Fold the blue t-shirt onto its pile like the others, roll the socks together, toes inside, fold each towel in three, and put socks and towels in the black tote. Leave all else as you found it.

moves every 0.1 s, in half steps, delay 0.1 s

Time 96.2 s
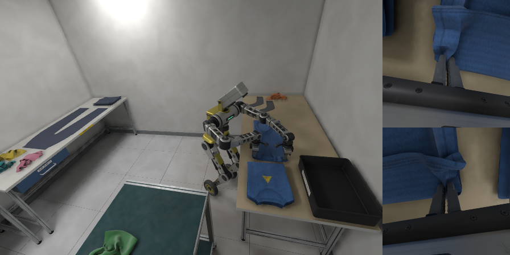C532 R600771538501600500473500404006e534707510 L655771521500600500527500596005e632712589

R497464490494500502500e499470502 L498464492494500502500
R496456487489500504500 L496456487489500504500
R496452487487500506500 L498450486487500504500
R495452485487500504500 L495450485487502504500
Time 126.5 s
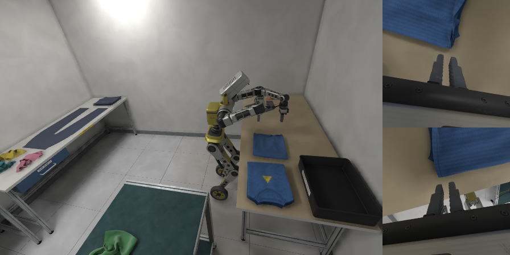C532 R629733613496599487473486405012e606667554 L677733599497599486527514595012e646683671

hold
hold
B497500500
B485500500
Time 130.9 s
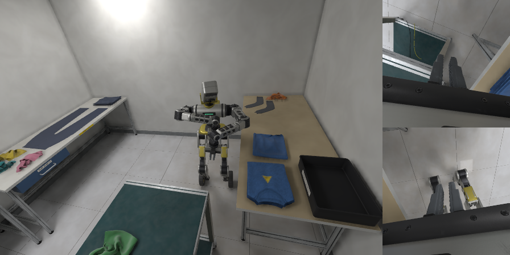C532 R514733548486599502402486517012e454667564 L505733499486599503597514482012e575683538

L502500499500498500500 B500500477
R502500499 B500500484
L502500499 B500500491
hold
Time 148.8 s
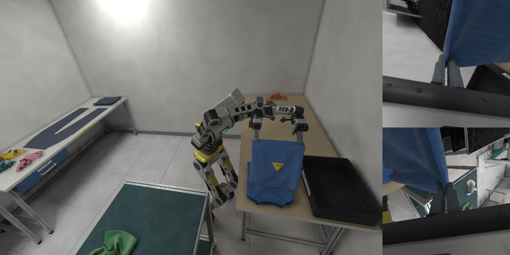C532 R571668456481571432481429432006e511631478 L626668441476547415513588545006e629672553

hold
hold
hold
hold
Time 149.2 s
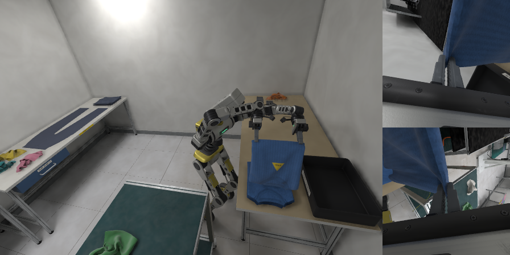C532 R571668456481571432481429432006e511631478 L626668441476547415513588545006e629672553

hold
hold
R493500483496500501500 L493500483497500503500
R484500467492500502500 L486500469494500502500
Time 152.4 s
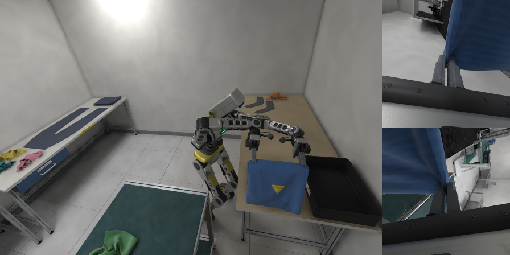C532 R557672420477550417487413452005e498635465 L612671405474524406507597523006e601678521

hold
hold
hold
hold
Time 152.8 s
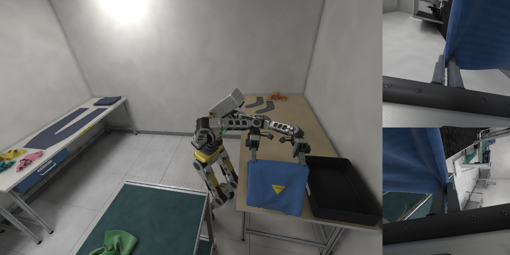C532 R557672420477550417487413452005e498635465 L612671405474524406507597523006e601678521

hold
hold
hold
hold
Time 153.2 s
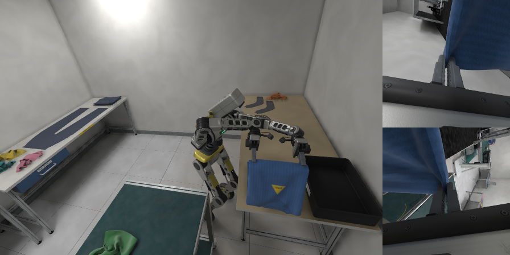C532 R557672420477550417487413452005e498635465 L612671405474524406507597523006e601678521

hold
hold
R501516502 L500514500
R501532502502500499500 L500530500
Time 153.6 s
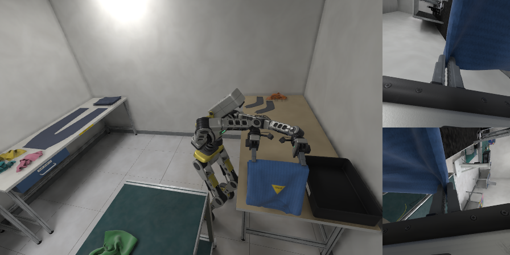C532 R557672420477550417487413452005e498635465 L612672405474524406507597523006e601678521

R500540500e505504496 L502540501
R500538500 L502540501
R501538504 L501538502
R501538502502500499500 L501538502
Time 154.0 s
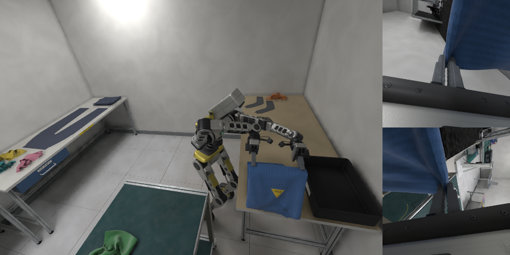C532 R557680420477551417486414451005e499636463 L612680405474524406507597523006e608684524

R500538500 L501540502
R499538502502500499500 L501538502501502502500
R499538502502500499500 L501536502
R501536504 L501536504
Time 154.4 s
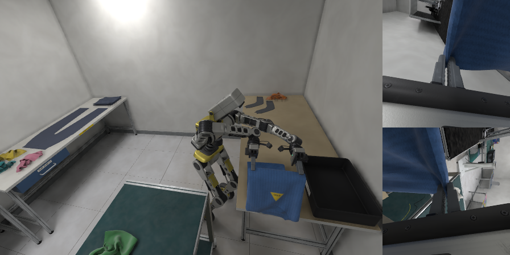C532 R557689421477552418486415450005e501638461 L612688405473524407506597524006e611689525

R505532517504500499500 L505530517503500497500
R511524534508500498500 L510524533510500497500
R511518543510500497500 L513518542511500496500
R511518543510500497500 L511518543511500496500
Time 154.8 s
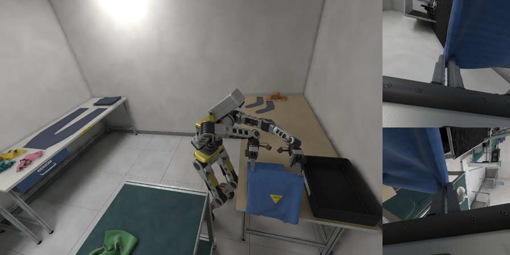C532 R558695425478556420485417446005e503639460 L613695410474529408508596528006e616692530

R512520540510500497500 L510520541511500496500e535482538
R512520540508500498500 L512520540513500496500e528482537
R510518541508500500500 L513518542513500496500
R511518543510500497500 L510520541514502498500
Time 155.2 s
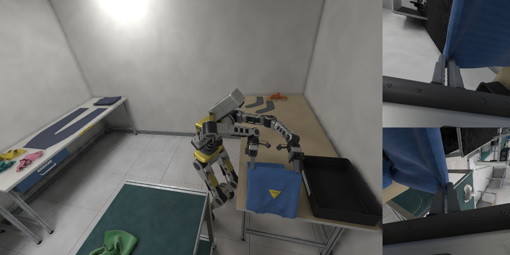C532 R561699434479561424484421441005e506640461 L616699419475538411510592537006e624689538

R513520542510500497500e517496509 L512518540511502496500
R512522540510500497500 L512520540511500496500
R512522538508500498500 L512524540511500496500
R510526539508500498500 L510526539510500497500
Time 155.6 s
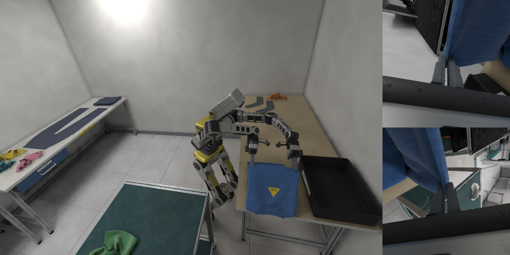C532 R563703443480567428482425436005e510639463 L618703428476546415512589545006e628687545

R509528537508500498500 L509528537510500497500
R511528536508500498500 L511528536510500497500
R511528536510500497500 L511528536510500497500
R512528538510500497500 L511528536510500497500
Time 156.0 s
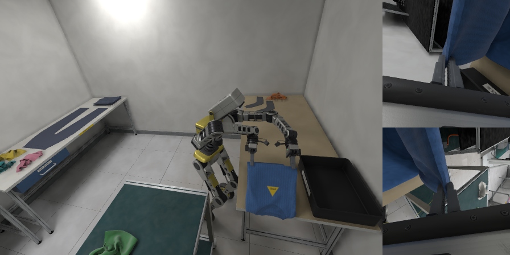C532 R566710451481571432481429432005e514641464 L621709436477553418514585551006e632687552

R511528536508500498500 L511526536510500497500
R511528536508500498500 L511528536510500497500
R509528537508500498500 L512528538510500499500
R509528537508500498500 L510528539510502499500
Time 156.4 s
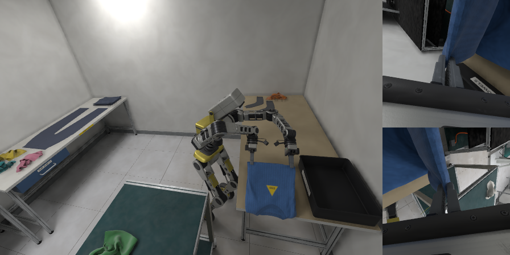C532 R568716459483575436480434428005e519643464 L623715444478559422516581556006e635688558

R512528538508500500500e522506510 L509528537510502497500
R512528538508500500500 L511530536510500497500
R511528536508500498500 L511530536510500497500
R509530537510500497500 L509530537508500498500
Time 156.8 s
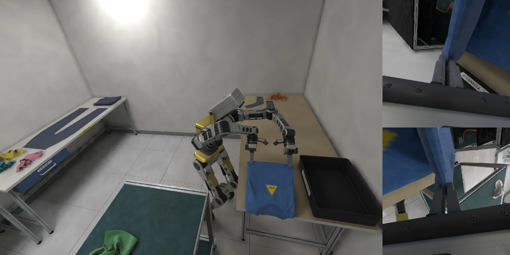C532 R570722467483578440479438424005e524645466 L625722452479564426517577562006e637688564

R509530537510500497500 L511530536508500498500
R512530538508500498500 L512532538508500498500
R512530538508500498500 L511532536508500498500
R511532536510500497500 L511532536510500497500
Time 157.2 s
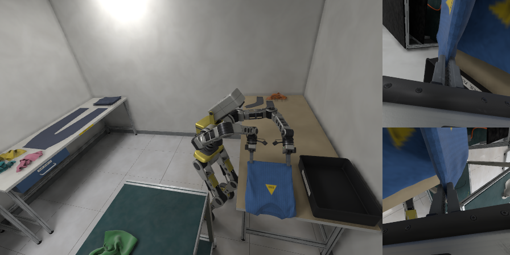C532 R572728475484582445478443421005e529648468 L627728460480568430519573566006e638690570

R511530536510500497500 L511530536510500497500
R509530537508500498500 L509530537508500498500e503496524
R510530539508500498500 L512530538508500498500
R512530538508500498500e524512516 L512528538508500498500
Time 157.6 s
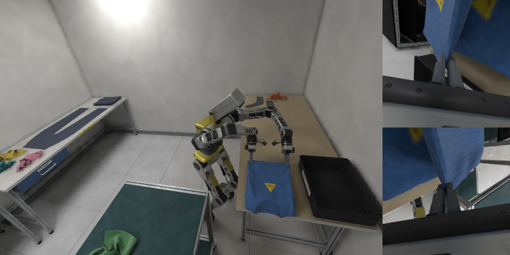C532 R574735483486585450477448418005e534652469 L630735468482572434520569570006e639690576

R512530538508500498500 L509530537510500499500
R511530536508500498500 L511532536510500497500
R511528534508500498500 L511530534508500498500
R510526533505500496500 L510526533508500498500
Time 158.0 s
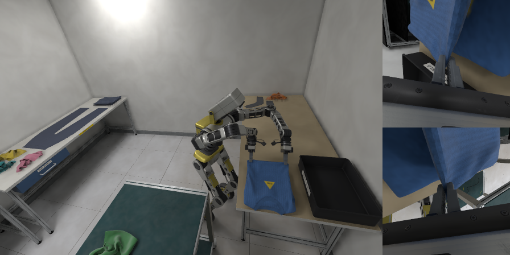C532 R577742491487588455477453415005e540655473 L632742476483577438521564574006e640691581

R507526531505500496500 L509524531508500498500
R507526531506500498500 L507526531508500498500
R509524531506500500500 L507526531508500498500
R509524531506500498500 L509524531508500498500
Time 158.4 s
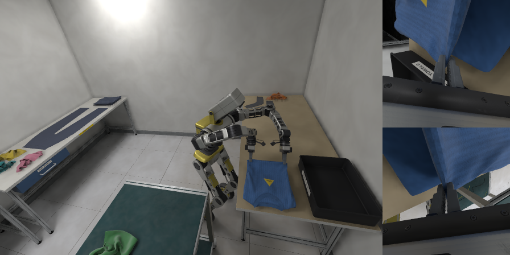C532 R579747498488590458476456413005e544659475 L634747483484580442522560577006e640692585

R509526531506500498500 L509524531508500498500
R507524529506500498500 L509524529506500498500
R505514517e509518503 L506516519504500499500
R502504506e503510497
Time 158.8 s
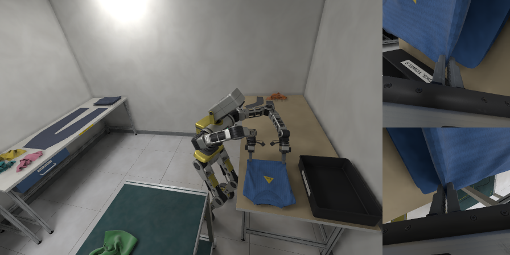C532 R580752504489591461475459412005e548663478 L635752489485583446522556580006e640693589

R500500500e501504498
hold
hold
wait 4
R503506510e507512502 L503508510
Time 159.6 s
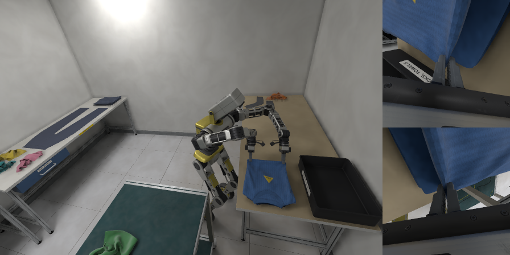C532 R580752504489591461475459412005e548664478 L635752489485583446522556580006e640693589

R505514517e512522505 L505514517502500499500
R506518521e514528506 L506516521
R506516521e514528506 L506516521504502499500
R506516521e514528506 L508516520
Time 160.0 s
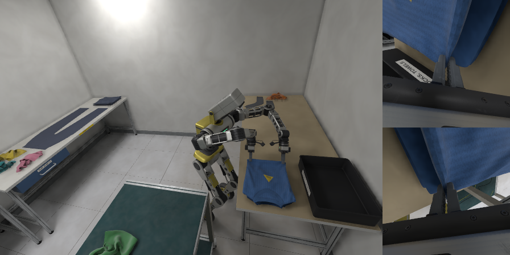C532 R581755507489591461475459412005e550668479 L636755492485583447522555580006e640694592

R506516521e515530508 L508516520504500501500
R506516521e513528509 L506516521
R506516521e511526507 L506516521504500499500
R505512515e507518504 L504512513
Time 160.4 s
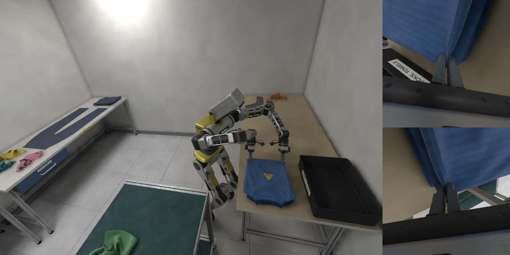C532 R583758511489591460475459412006e553674481 L638758496485584448523554581006e639695594

hold
L501506504
hold
hold
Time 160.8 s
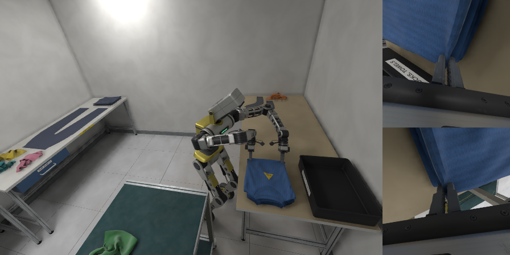C532 R583759513489591460475458413006e554676481 L638759497485584448523554581006e639695595

hold
R501506504502500499518 L501504502502500499518
hold
hold
hold
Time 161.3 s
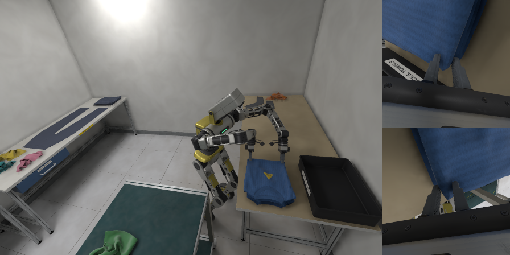C532 R583759513489591460475458413024e554676482 L638759498486585449523553581024e639696596

hold
L500500500
hold
hold
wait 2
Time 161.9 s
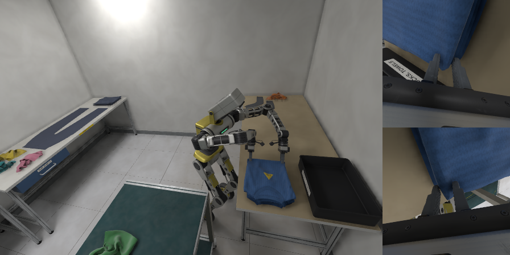C532 R583759513489591461475459412024e554676481 L638759498486585449523553582024e639695595

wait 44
R501494504 L502494506
R503488510e501508498 L503488510502500499500
R504484513e500512494 L504484511504500499500
R504484511e501510498 L504484511
R504484511 L504484511504500499500
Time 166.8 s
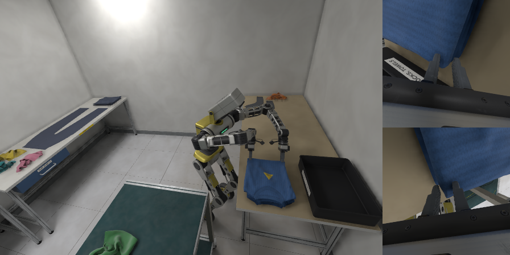C532 R584757515489591461475459412024e554677481 L639757499486586450524552582024e639695597

R502482512502500499500 L504482511504500499500
R502468508506500498500 L504470511508500498500
R503454503510500497500 L505454509511500496500
R502448499513500496500 L502444508515500495500
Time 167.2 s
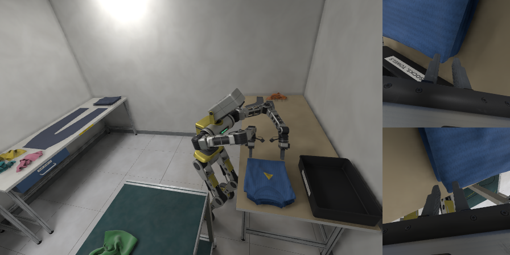C532 R584752517490592462475461411024e554676481 L639753502487587453524549584024e639693598

R500448500514500498500 L502446508516500497500
R501446502514498498500 L504446507516500497500
R501450502511500496500 L505450509513500496500e499468482
R502468499508500498500 L502468506510500497500
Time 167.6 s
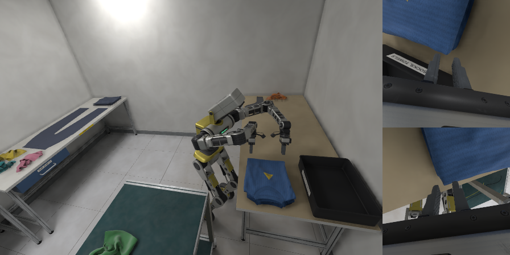C532 R585741518492596472474471408024e550671475 L640741504489592463525538589024e639687596

hold
hold
hold
hold
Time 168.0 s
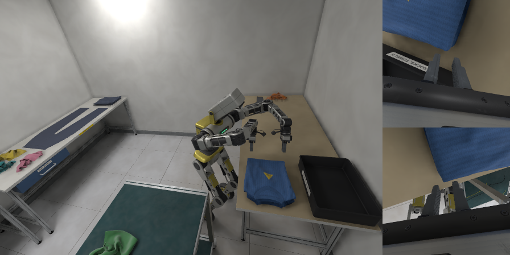C532 R585737518493597475474474407024e548670473 L641737505490594467525534591024e638684594

hold
hold
L499502498
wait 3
R487472472504506499540 L492474509498500501540
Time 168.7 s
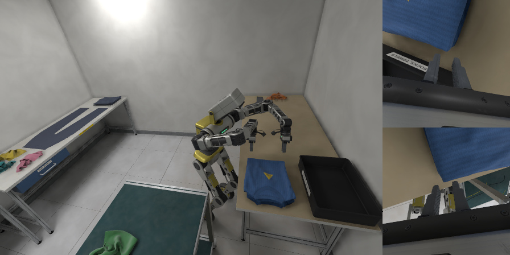C532 R585737517493597475474474407024e548670473 L640737504490594467525534591024e638684594

R477442444508512498540 L485450519498500501540
R473428431511514495540 L480438523498500499540
R473430433509514495540 L482440522498500501526
R474432435510514497531 L484442524
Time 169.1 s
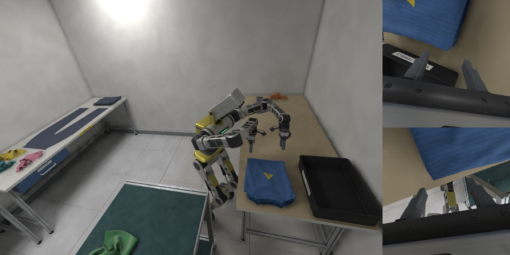C532 R581727508494598481467480408079e540666463 L638728507491594466525535590073e637682598

R474432435510514497500 L482442522498500501500
R473430433510514497500 L481442520
R474436437508514498500e436482467 L483444520498500501500
R484460461 L490466514e494486508
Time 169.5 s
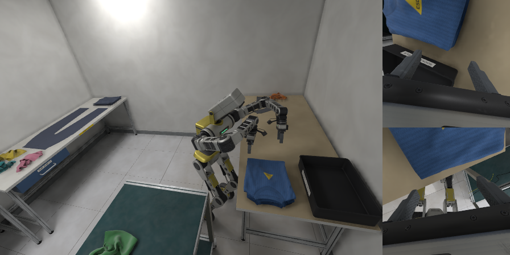C532 R575712494495599489457488410110e525662451 L634716512491593464525537590090e636679602

R494486487502502499500
hold
hold
R496508489500516500460 L499506490504492501460
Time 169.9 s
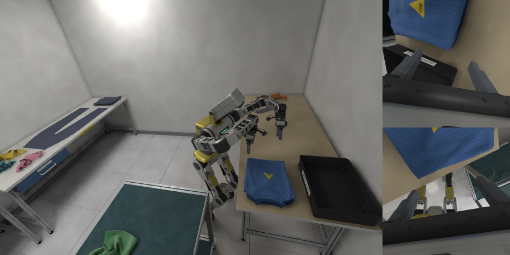C532 R573707489496600491454490412110e520661449 L633711514490593464525537589090e635678604

R494516475501532498460 L496510480511486501460
R492518467501536498460 L495514476515484500466
R490518467501536498474 L495512476513482500500
R491518469501536498500 L495512478513482500500
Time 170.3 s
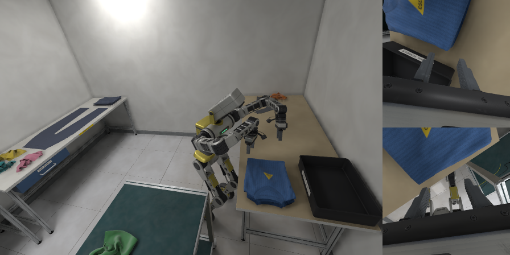C532 R572709484495600493439491421053e517662447 L632713511493595470518531593044e636676598

R491518469501536498500 L494512479512482498500
R491518469501536498500 L494514479512482498500
R491516469501536496500 L495512478513482500500
R491516469503536495500e471504488 L495512478513482500500
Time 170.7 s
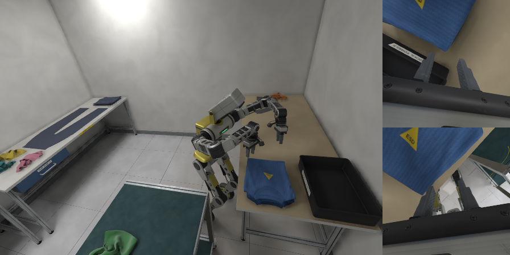C532 R570713478495600495420493441044e511664443 L631716506497597478505522597044e636673590

R493518469503536497500 L493512477513484500500
R493518469501536498500 L493512477513484500500
R493518469501536498500 L495512478512482498500
R491516469501536498500 L494512479512482498500
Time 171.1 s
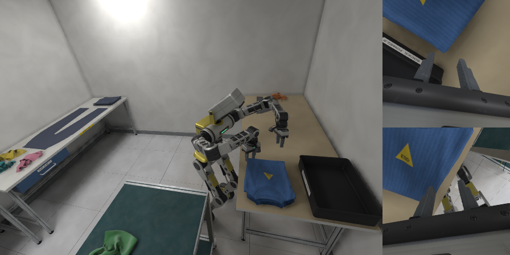C532 R569717471497600498407497465044e506666440 L630718501498599487492513599044e636671580

R491516469501536498500 L494512479513484500500
R491518469501536496500 L494512479513484500500
R493516471501534498500 L494510479513484500500
R494510481501520498500 L496506487508490500500
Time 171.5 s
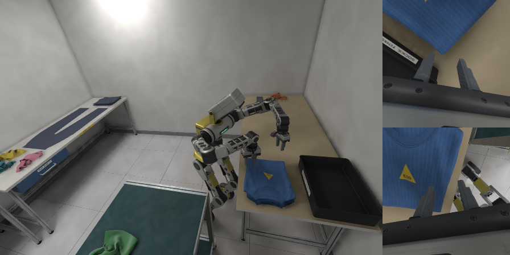C532 R567721464499600499400499491044e500668438 L629721497500600497479503598044e634669570

hold
R501500502500500500500
hold
R500500500
